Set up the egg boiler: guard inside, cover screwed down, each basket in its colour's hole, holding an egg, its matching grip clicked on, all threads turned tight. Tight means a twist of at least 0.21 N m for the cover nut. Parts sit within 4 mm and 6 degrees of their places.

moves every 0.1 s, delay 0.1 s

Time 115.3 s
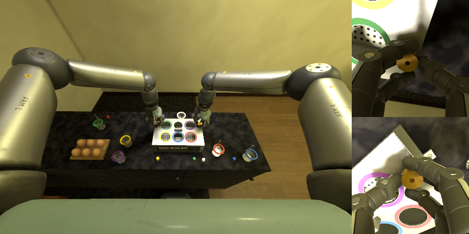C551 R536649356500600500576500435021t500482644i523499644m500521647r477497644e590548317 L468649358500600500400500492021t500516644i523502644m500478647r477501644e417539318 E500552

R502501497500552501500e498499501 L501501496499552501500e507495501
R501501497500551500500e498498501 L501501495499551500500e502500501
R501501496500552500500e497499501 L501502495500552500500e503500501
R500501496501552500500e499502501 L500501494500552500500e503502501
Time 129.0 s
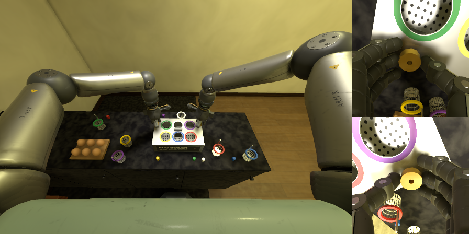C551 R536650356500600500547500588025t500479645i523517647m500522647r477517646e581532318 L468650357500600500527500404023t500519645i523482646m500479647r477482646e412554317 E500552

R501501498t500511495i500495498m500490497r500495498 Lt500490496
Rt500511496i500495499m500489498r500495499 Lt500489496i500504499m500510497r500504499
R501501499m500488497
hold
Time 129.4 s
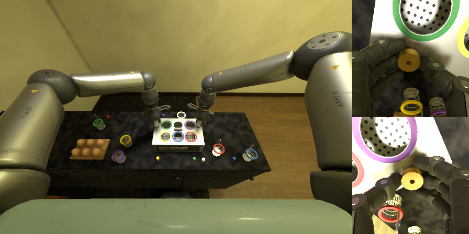C551 R536650356500600500547500588023t500481644i523511645m500522647r477511645e582532318 L468650357500600500527500404022t500518644i523487644m500478646r477486644e412554317 E500552

Lm500511497
Rm500487497r500499500 Lr500501500
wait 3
R501501499500523500500t500509497m500488497 L501500500500523500500
R501501499500546500500 L501501500500546500500
R500501499500554500500 L501501499500554500500e506487502
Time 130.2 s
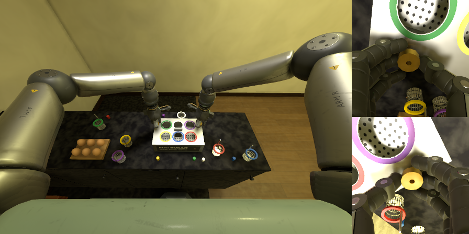C551 R536650356500600500559500581022t500481644i523510645m500521647r477510645e583533318 L468650357500600500513500401022t500518644i523487644m500478646r477487644e413553318 E500552

R500501499500554500500t500508498m500490497r500501500 L501500499500555500500
R500501499501554500500i500501500 L501500499500554499500
R501501499501554500500t500507498 L501501498500553499500e506486501
R501501498501554500500t500506498m500492497 L501500498500553500500
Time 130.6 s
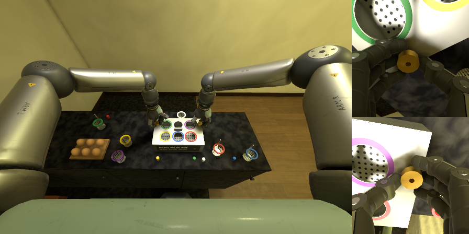C551 R536649356500600500600500501022t500481644i523510645m500521647r477511645e587541318 L468650357500600500428500431021t500517644i523487644m500478647r477487644e415545318 E500552

R501501498501554500500m500491497r500501500 L501500498500554500500
R501501498500554501500i500501501r500501501 L501501497500555500500e509486501
R501501498500555501500m500492498 L501500497500555500500
R501501498501555500500t500508497 L501500496499555500500t500491497i500501500m500513497
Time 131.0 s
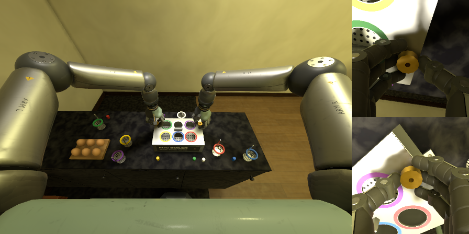C551 R536650356500600500568500427022t500481645i523511645m500520647r477512645e590547317 L468650357500600501400500506021t500517644i523487644m500478647r477487644e418540318 E500552

R501501497501553499500t500508498e500509500 L501501496499554500500e507494501
R501501497500555500500t500507498e498500501 L501501496500555500500e503496500
R501501497500554500500 L500501496500554500500e501499500
R501501496500555500500t500507498m500494498e498500501 L500501496499555500500e502503501
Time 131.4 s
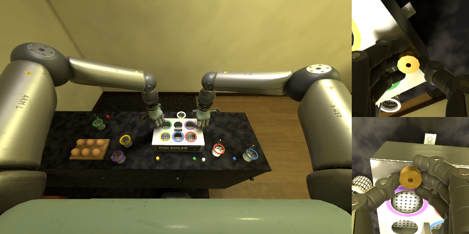C551 R536649356500600500492500400022t500480645i523512646m500519647r477512646e591549316 L468650357500600501437499578021t500518645i523488644m500479647r477487644e419537317 E500552

R501501496500554500500t500506498r500501500e498499501 L500501495499554500500t500491497i500499501m500510497e502502501
R500501496501554500500i500501500e497498501 L499501495500555500500e501498500
R500501496501554500500m500495499e497499501 L499501495500555500500t500492497m500509497r500499501e502497500
R500500496500554500500e498502501 L498501495500554500500i500499500e503502501
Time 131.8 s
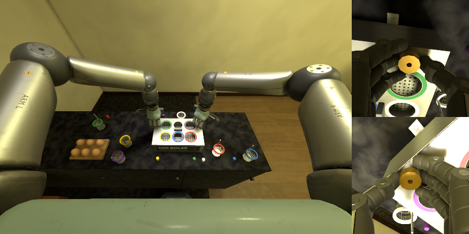C551 R536650356500600500421500439022t500480645i523512646m500519647r477513646e591549316 L468650357500600501515499599021t500519645i523487645m500480647r477487644e419537317 E500552

R499500497500554500500e497500501 L498501496499554500500t500492497m500508498e502502501
R499501497501555500500t500507498m500494498e497499501 L498501496499555500500m500507498e502502501
R498501497501555500500i500499500m500493498r500499500e497497501 L498501496500555500500t500491497e502502501
R498501498501555500500 L498501496500555500500e501499500
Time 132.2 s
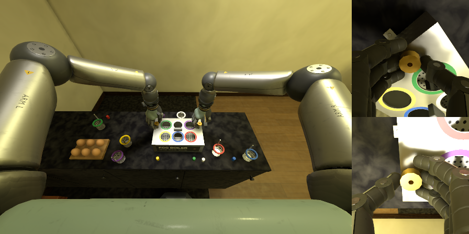C551 R536650356500600500401500516022t500480645i523513646m500520647r477513646e590549316 L468650357500600500583500556021t500520645i523486645m500481647r477486645e418537317 E500552

R498500498500555500500e497499501 L498501496500555500500e502502501
R499500498500554501500e498499501 L498501497500554500500t500490497e500501500
R499501498501554500500t500504499i500501500m500493498r500501500e498499501 L497501497500554500500e500500500
R499500498501555500500t500503499m500494498e499499501 L497501497500555500500t500491497
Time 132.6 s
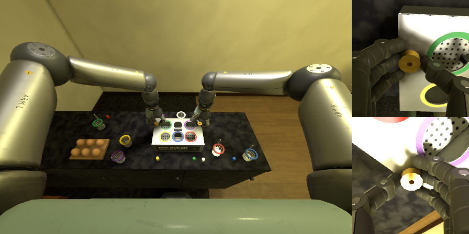C551 R536650356500600500446500584022t500481645i523512646m500520647r477512646e590549317 L469650357501600500597500477021t500519645i523486645m500480647r477486645e418537318 E500552

R499500498501552500500t500502499m500495499 L497501497499551500500t500494498m500506498
R499501498500534500500t500501500m500498500 L497501497500533501500t500498499m500502499
Rt500499500m500499500 L497501498t500501500m500501500
R499500498500484500500m500500499 L497501498500484500500t500501500i500499500m500500499r500499500
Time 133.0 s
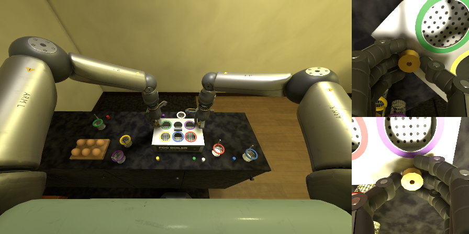C551 R536650356500600500505500600023t500481645i523513646m500521648r477513646e591551317 L468650357500600500566500425023t500519645i523486645m500479647r477486645e421534318 E500552

R499501499500461500500t500499500i500501500m500501500r500501500e496488502 L498501499500460500500t500501500i500498500m500499500r500498500
R499501499500451500500t500498500 L499501499500450500500t500501500
R500500499500449499500t500496500i500503500m500502500r500503500 L500501499500449500500t500503500i500496500m500497500r500496500
R500500499499448499500t500492499i500509500m500506499r500509500 L500501500500449500500t500506500i500492501m500495500r500492501
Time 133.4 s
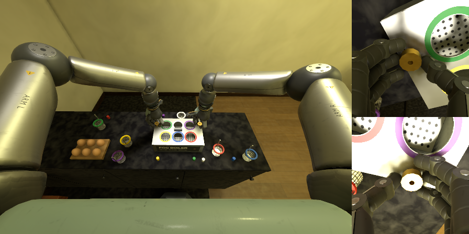C551 R536650356500600500450500587027t500479645i523514646m500523648r477514646e590547317 L468651357500600500596500473026t500522645i523485645m500478647r477485645e418540318 E500552

R500501500499448500500t500494500i500510501m500505499r500510501e494487501 L499501500500448500500t500506499i500492501m500497500r500492501
R500501500500449500500t500497500i500508501m500502500 L500501499500449501500i500494501r500494501
R500500499500448500500m500499500 L500500498500449501500t500501500i500496501
R500500498499449500500i500503500m500498500r500502500e490487502 L500500499501449500500r500498500
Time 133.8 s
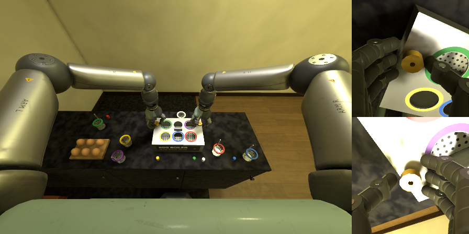C551 R536649356500600500403500525036t500473645i523523647m500527647r477523647e588541317 L468649357500600500587500549035t500528645i523477646m500475647r477477646e415545318 E500552

R501500499499449500500 L501501499500449500500
R500500499500449500500i500501500 L500501499500448500500r500499500
R500501499500449500500e495494501 L500501499500449501500e502501500
R500501499500449499500e496498501 L500500498500449501500
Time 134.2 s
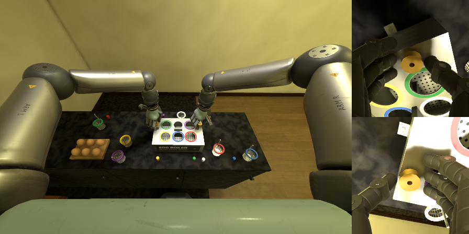C551 R536650356500600500413500450034t500473645i523525647m500525647r477525646e585537318 L468650357500600500527500596035t500527645i523475647m500475647r477475646e413550317 E500552

R500500499500448500500e498501501 L501500498500448500500e503497500
R500500499499449500500 L500501499500449500500
R500500499499448500500e498501501 L500500499500448500500e503496500
R500500499500448500500e502504500 L499501498500448500500
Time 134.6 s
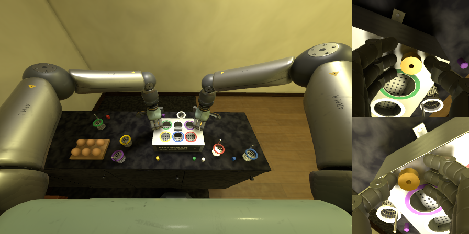C551 R536650356500600500474500403034t500473645i523525647m500525647r477525646e584537318 L468650357500600500452500588035t500527645i523475647m500475647r477475646e413550318 E500552

R501501498500449500500 L500500499500448500500e501501500
R500501498500448500500e497499501 L500501499500448500500e503498500
R499500499500448500500e498500501 L500500499500449501500e504498501
R500501499500448499500e498501501 L500500499500448501500e504498501
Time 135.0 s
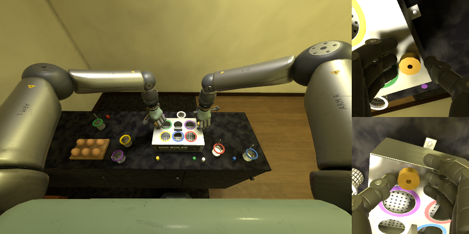C551 R536650356500600500550500413034t500473645i523525647m500525647r477525646e585537318 L468650357500600500404500528035t500527645i523475647m500475647r477475646e413549318 E500552

R500501499500449499500e497500501 L500501498500448500500
R500500499499449500500e499502501 L500500499500449500500e501499500
R500500499499448500500 L499501499500449500500
R500501499500449500500e499500500 L500500499500450500500e502499501
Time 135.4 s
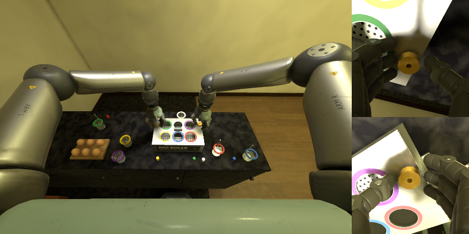C551 R536650356500600500597500474034t500473645i523525647m500525647r477525646e584537318 L468650357500600500412500452035t500527645i523475647m500475647r477475646e413550317 E500552

R500500499500448500500 L500501498500448500500e502497501
R500500498499449500500e500500500 L500500499500448501500
R500500499499448500500t500501500i500498500m500498500r500499500e501504500 L500501499500448501500t500498500i500502500m500503500r500501501e503500501
R501502498499449499500t500505500i500495500m500495500r500495500e494493500 L500501498500449500500t500495500i500505500m500506500r500504501
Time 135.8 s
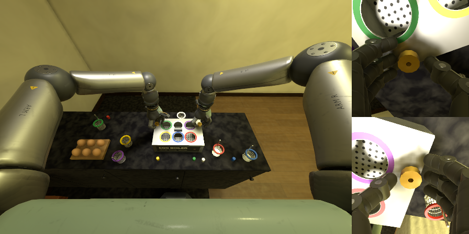C551 R536650356500600500586500550034t500473645i523525647m500525647r477525646e585537318 L468650357500600500473499404034t500527645i523475647m500475647r477475646e413550318 E500552

R500500500500453500500i500495500m500495500 L500500499500453500500t500495500i500505500m500506500r500505500
R499500499500470500500t500505500i500495500m500495500r500495500 L499501499500470500500t500495500i500505500m500506500r500506500
R499500498500490500500t500505500i500495500m500495500r500495500 L499501498500490500500t500495500i500505500m500501500r500505500
Rt500501500i500499500m500499500r500501500 Lt500497499i500501499m500503499r500502499
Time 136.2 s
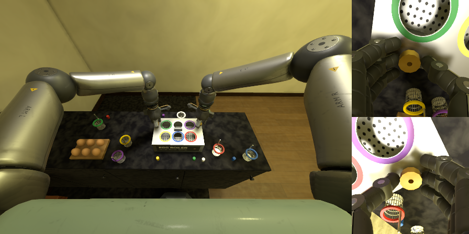C551 R536650356500600500547500588025t500478645i523520647m500521647r477520646e582533318 L468650357500600500527500404025t500522645i523481647m500479648r477481647e413552317 E500552

Rt500504498i500499499m500496498r500499499 Lt500493498i500502499m500506498r500502499
Rt500507497i500497499m500494498r500498499 Lt500490496i500504498m500509497r500504498
Rt500509496i500496498m500493497r500496498 Lt500490496m500510497
Rm500492498r500496499 L499500499t500493497
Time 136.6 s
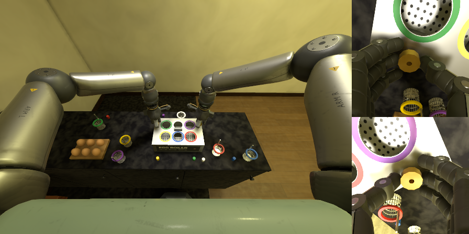C551 R536650356500600500547500588023t500480644i523517646m500521647r477518646e582533318 L468650357500600500527499404023t500519644i523484645m500478647r477484646e412552317 E500552

Rt500509497i500497499m500491497r500497499 Lt500497499i500500501m500509498r500500501
Rt500504499i500500501m500493498r500500501 Lr500499501
Rt500502500i500502501m500494499r500502501 Lm500508498
hold
Ri500501500
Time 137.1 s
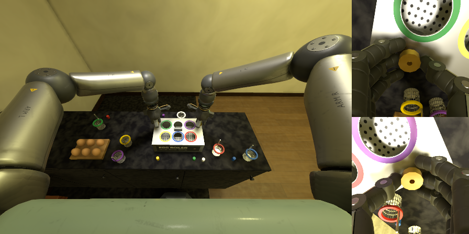C551 R536650356500600500547500588023t500480644i523516646m500521647r477516646e582533318 L468650357500600500527499404023t500520645i523485646m500479647r477485646e412552317 E500552

Rt500504499
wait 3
R500500498500523500500 L499500498500523500500e503491502
R500500498501546500500 L499500498500546500500
R500500499501554500500i500499500m500493498r500499500 L500500498500554500500t500495499m500508498
